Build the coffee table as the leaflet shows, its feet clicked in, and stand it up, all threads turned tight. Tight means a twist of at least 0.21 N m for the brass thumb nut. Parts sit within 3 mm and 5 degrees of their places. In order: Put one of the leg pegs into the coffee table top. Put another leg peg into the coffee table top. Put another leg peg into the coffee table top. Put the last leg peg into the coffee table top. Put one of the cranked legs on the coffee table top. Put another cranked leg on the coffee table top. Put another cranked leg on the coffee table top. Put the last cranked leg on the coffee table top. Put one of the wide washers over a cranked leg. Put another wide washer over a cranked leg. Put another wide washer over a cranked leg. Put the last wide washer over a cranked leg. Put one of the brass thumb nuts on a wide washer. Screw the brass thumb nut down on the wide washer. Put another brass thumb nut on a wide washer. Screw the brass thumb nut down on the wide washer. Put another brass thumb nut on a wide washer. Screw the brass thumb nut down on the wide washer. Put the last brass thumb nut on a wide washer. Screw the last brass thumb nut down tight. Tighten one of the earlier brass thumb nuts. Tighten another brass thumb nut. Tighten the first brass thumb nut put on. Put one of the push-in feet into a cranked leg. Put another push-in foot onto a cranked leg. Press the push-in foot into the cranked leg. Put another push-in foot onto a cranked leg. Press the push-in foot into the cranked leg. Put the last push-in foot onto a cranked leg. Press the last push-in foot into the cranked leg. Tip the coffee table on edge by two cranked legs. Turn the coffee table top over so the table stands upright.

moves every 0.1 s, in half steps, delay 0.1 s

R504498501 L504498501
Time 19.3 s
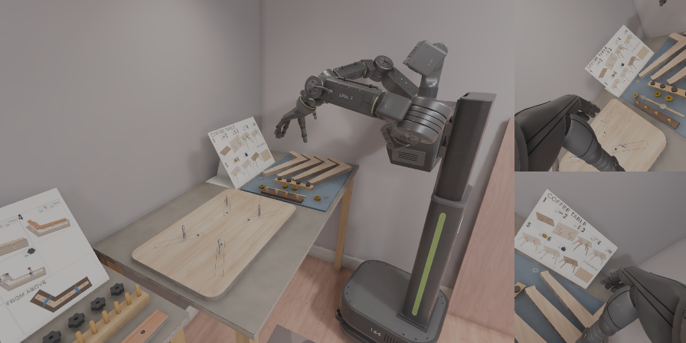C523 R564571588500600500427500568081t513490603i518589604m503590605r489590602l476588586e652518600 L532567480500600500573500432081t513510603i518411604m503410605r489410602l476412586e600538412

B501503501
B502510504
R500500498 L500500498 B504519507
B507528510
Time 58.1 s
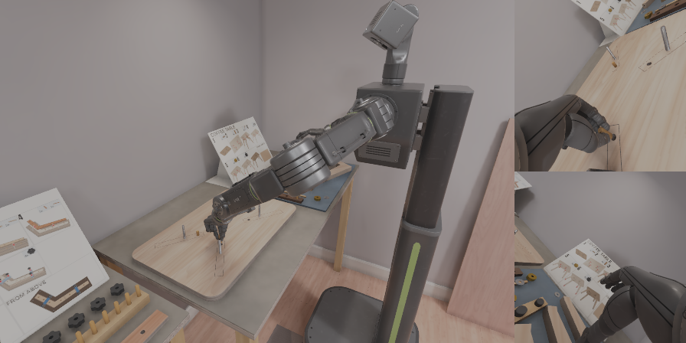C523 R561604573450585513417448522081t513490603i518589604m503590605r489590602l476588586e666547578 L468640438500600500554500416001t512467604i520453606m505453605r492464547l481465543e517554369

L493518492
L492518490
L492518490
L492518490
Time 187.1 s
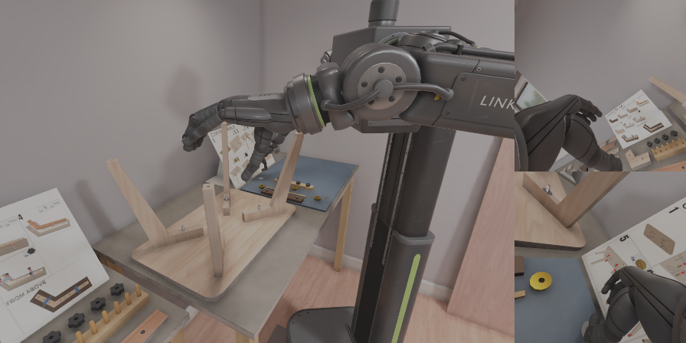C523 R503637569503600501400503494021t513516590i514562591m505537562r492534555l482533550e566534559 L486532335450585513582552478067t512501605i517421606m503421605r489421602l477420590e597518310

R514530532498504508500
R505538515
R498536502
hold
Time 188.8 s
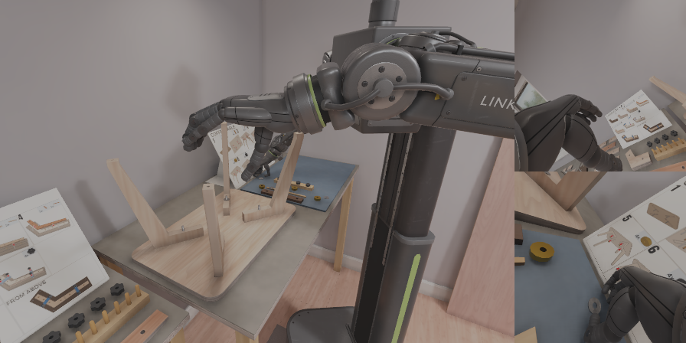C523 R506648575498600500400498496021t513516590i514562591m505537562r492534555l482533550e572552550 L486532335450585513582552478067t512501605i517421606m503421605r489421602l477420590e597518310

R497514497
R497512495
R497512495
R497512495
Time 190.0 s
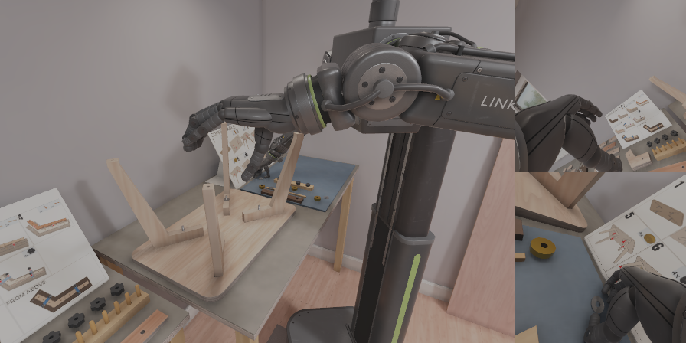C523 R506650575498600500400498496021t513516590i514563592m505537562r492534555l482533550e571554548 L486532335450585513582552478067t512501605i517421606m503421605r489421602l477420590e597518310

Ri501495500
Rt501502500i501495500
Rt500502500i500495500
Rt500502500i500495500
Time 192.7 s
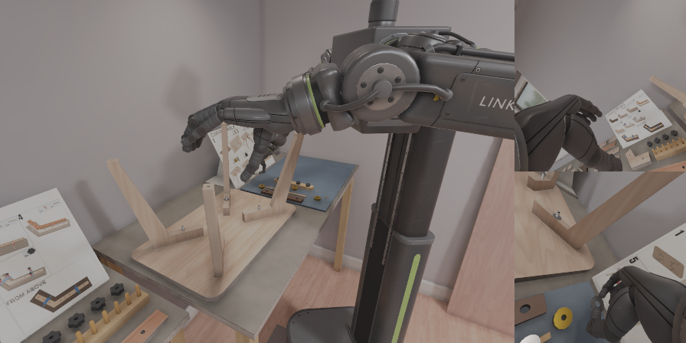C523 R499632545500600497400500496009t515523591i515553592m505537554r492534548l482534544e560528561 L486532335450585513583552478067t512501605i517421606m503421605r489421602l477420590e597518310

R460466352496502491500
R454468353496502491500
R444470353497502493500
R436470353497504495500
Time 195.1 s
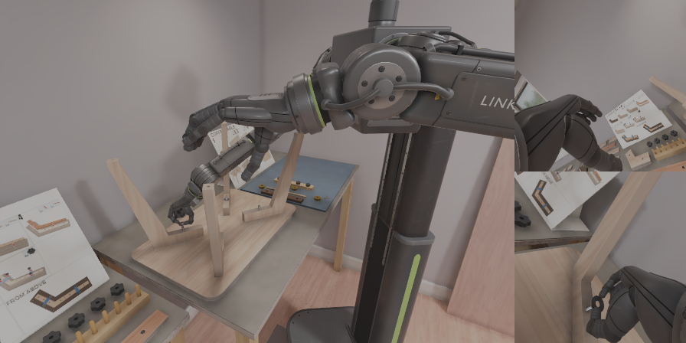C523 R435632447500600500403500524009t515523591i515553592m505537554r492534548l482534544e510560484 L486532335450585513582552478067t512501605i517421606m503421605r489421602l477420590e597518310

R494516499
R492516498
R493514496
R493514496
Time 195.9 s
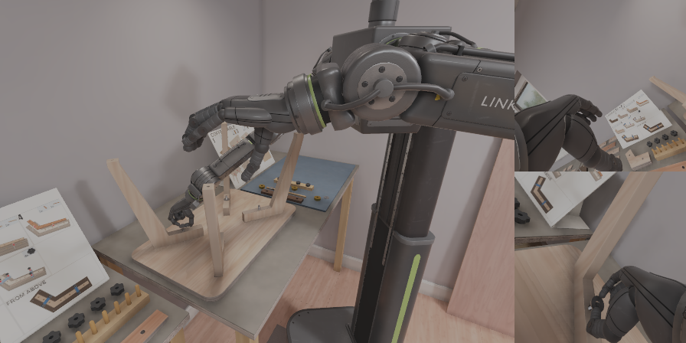C523 R435634447500600500403500525009t515523591i515553592m505537554r492534548l482534544e511561482 L486532335450585513582552478067t512501605i517421606m503421605r489421602l477420590e597518310

hold
hold
R493514496
R493520496
R493526496
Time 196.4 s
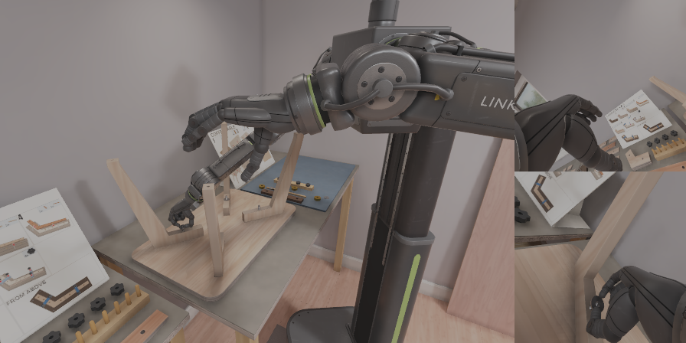C523 R435635447500600500403500525009t515523591i515553592m505537554r492534548l482534544e511561481 L486532335450585513582552478067t512501605i517421606m503421605r489421602l477420590e597518310

R493526494
hold
hold
hold
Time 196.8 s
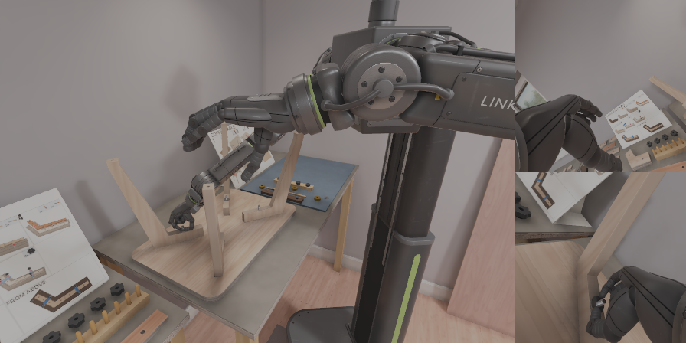C523 R435638447500600500403500525009t515523591i515553592m505537554r492534548l482534544e511560478 L486532335450585513582552478067t512501605i517421606m503421605r489421602l477420590e597518310

hold
Rt500502499i500497499
Rt499500500i500499500
Rt500499500i500501500
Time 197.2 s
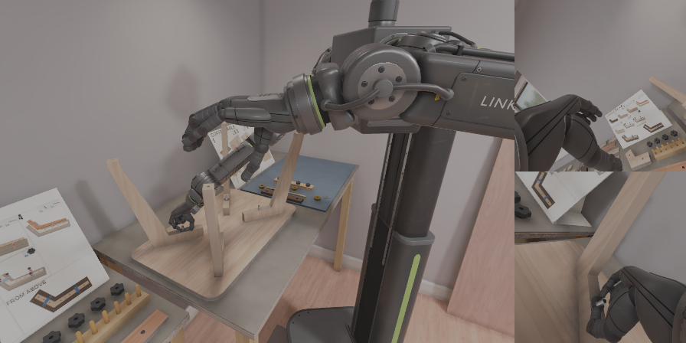C523 R435638447500600500403500525009t515523591i515553592m505537554r492534548l482534544e511560478 L486532335450585513582552478067t512501605i517421606m503421605r489421602l477420590e597518310

Rt500498500i500502500
Rt500497500i500503500
Rt499492501i499509500m500500504r500500503l500500502
Rt499495500m500500505l500499503
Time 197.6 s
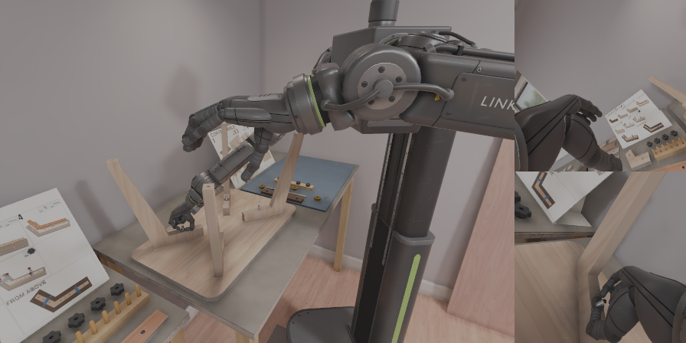C523 R435638447500600500403500525013t514520591i515556592m505537555r492534549l482534544e511560478 L486532335450585513582552478067t512501605i517421606m503421605r489421602l477420590e597518310

Rm500500505
Ri499502499m500500504r500500502
Rm500500503l500500501
R493498496r500500502l501500501
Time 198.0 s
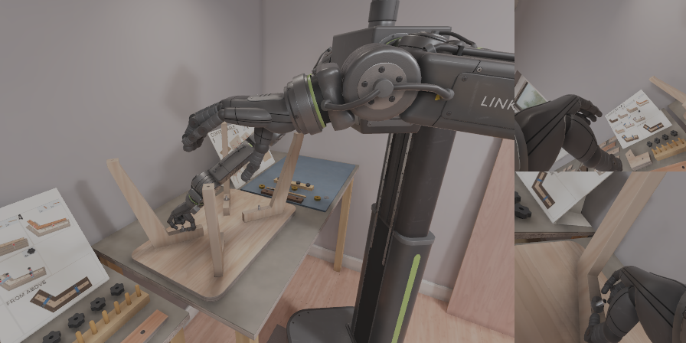C523 R435638447500600500403500525021t513516591i514563592m505537560r492534552l482533547e511560478 L486532335450585513582552478067t512501605i517421606m503421605r489421602l477420590e597518310

R495478497l501500501
R498454502r500500502l500500501
R502432509l500500501
R518424532498498500500l500500501e511504629
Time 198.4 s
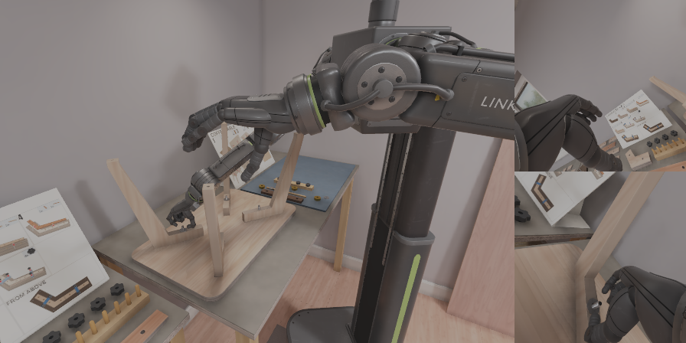C523 R435634447500600500403500525021t513516591i514563591m505537562r492534554l482533548e511561482 L486532335450585513582552478067t512501605i517421606m503421605r489421602l477420590e597518310

R543426569494496499500r500500501l500500501
R564434600492494498500l500500501
R579442617490494498500
R584444622488494497500
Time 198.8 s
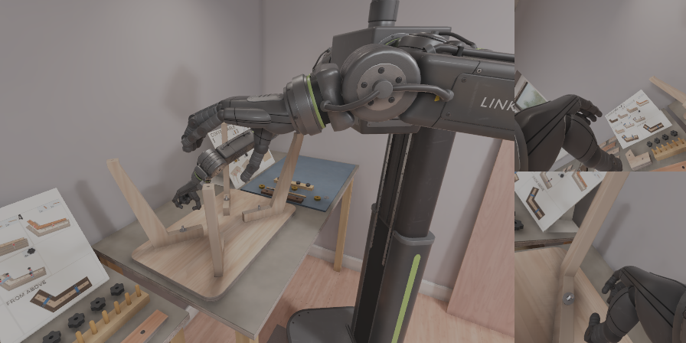C523 R441621457500600497403500524021t513516591i514563591m505537562r492534555l482533549e514562504 L486532335450585513582552478067t512501605i517421606m503421605r489421602l477420590e597518310

R584446622488494497500e585450674
R584446622489494496500e589430665
R584448622491494496500e595412656
R586450621489494496500
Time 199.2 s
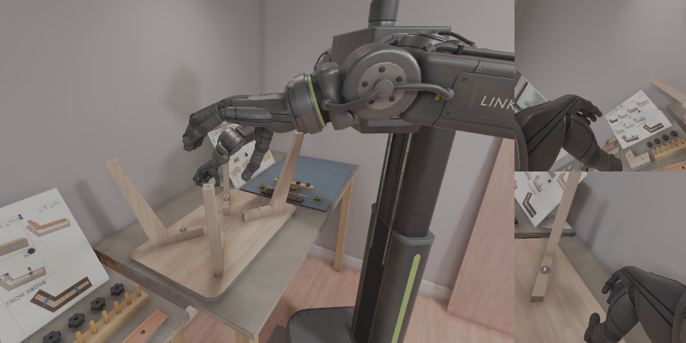C523 R456611478500600491402502520021t513516591i514563591m505537562r492534555l482533550e527556532 L486532335449585513582552478067t512501605i517421606m503421605r489421602l477420590e597518310

R589450619489494496500
R593452618487496495500
R597456617487498495500
R604476604489504494500
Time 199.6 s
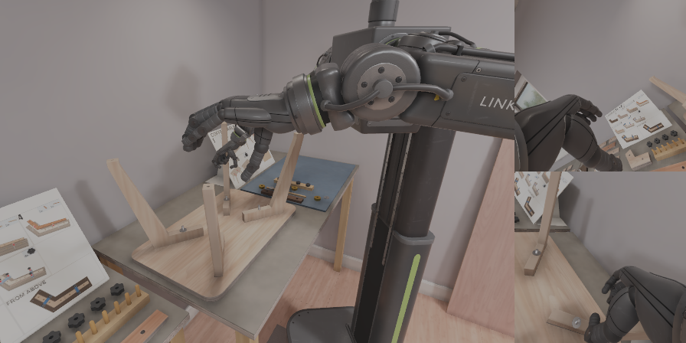C523 R472602499502599484402505517021t513516591i514563591m505537562r492534555l482533550e543539553 L486532335450585513582552478067t512501605i517421606m503421605r489421602l477420590e597518310

R615506584490514492500
R612548559496528489500
R601592536504544489500
R583618532514556493500
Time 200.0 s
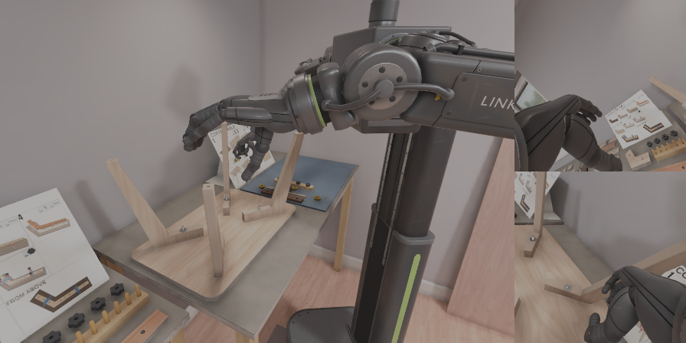C523 R494603516504598479404510527021t513516591i514563591m505537562r492534555l482533550e557519562 L487532335449585513582552478067t512501605i517421606m503421605r489421602l477420590e597518310

R571622548521564496500
R568614572525564497500
R568600594527564500500
R564592602527558500500
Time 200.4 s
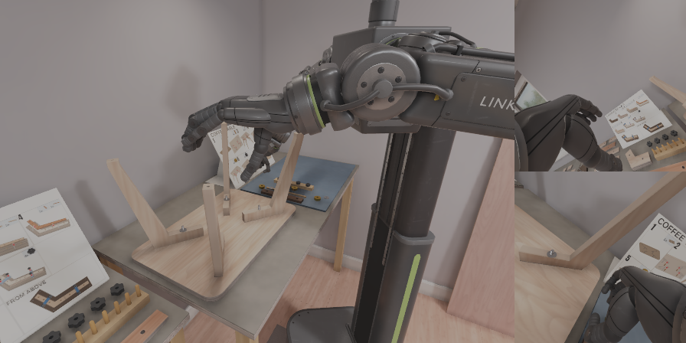C523 R505621524501599487418509556021t513516591i514563591m505537562r492534555l482533550e558528560 L486532335450585513582552478067t512501605i517421606m503421605r489421602l477420590e597518310

R557588598524552501500e510530492
R541582576518538500500e506532489
R521570545
R508552518
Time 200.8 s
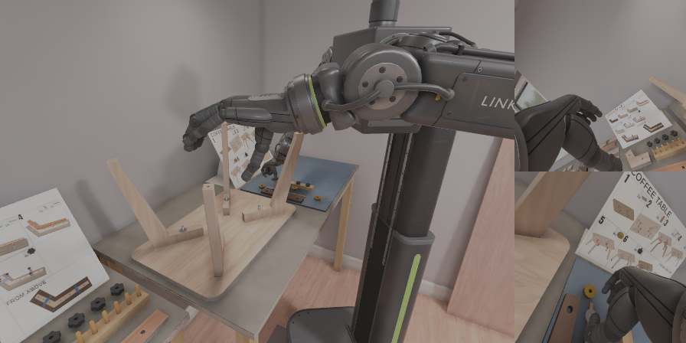C523 R515636540499600499439500579021t513516591i514563591m505537562r492534555l482533550e559536558 L486532335450585513582552478067t512501605i517421606m503421605r489421602l477420590e597518310

R501530504502504498500
hold
hold
hold
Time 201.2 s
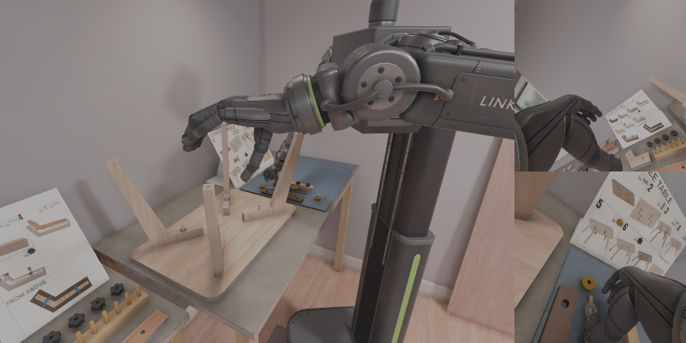C523 R517642543499600501442498582021t513516591i514563591m505537562r492534555l482533550e559540556 L486532335450585513582552478067t512501605i517421606m503421605r489421602l477420590e597518310

hold
R500510498
R502518498
R502524498
R502526498
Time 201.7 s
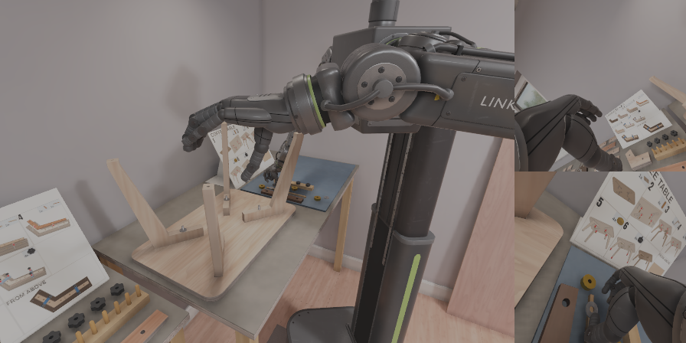C523 R517643543499600502442498582021t513516591i514563591m505537562r492534555l482533550e559541556 L486532335450585513582552478067t512501605i517421606m503421605r489421602l477420590e597518310

R500526498
R498524498
R498518500
hold
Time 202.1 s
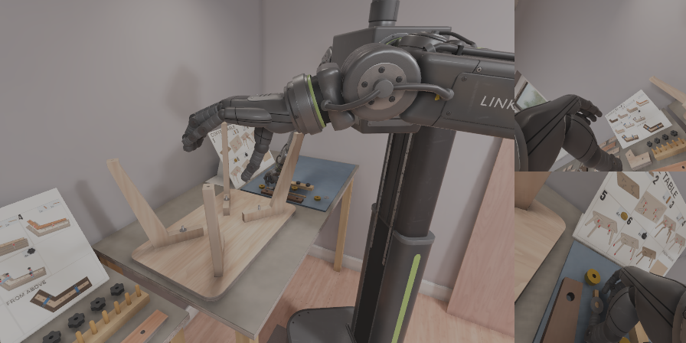C523 R517648543499600502442498582021t513516591i514563591m505537562r492534555l482533550e560545554 L486532335450585513582552478067t512501605i517421606m503421605r489421602l477420590e597518310

hold
hold
Rt500503500i500498501
Rt501505500i501495501
hold
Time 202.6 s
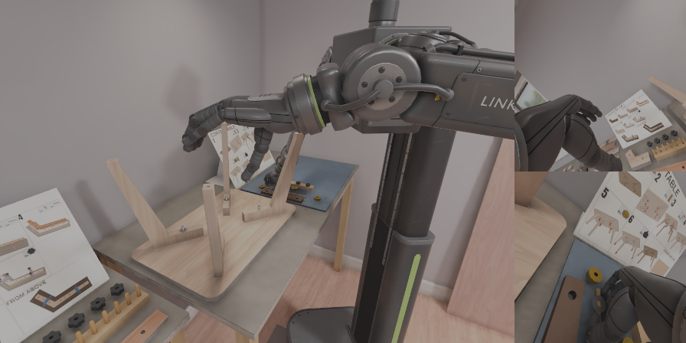C523 R517648543499600502442498582019t514518591i514561592m505537562r492534555l482533550e560545554 L486532335450585513582552478067t512501605i517421606m503421605r489421602l477420590e597518310

Ri501495500
Ri501494500
hold
Rt499503499i500494499
Rt499504499i501493499
hold
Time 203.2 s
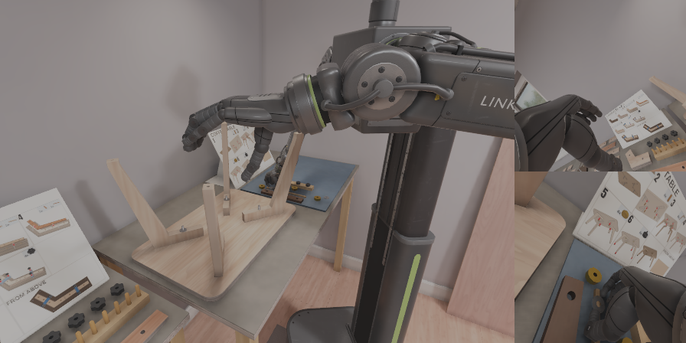C523 R517648544499600502443498582014t516520591i514556593m505537562r492534555l482533550e560545554 L486532335450585513582552478067t512501605i517421606m503421605r489421602l477420590e597518310

Rt499505500i501493499
hold
Ri501492498
Rt498505499
hold
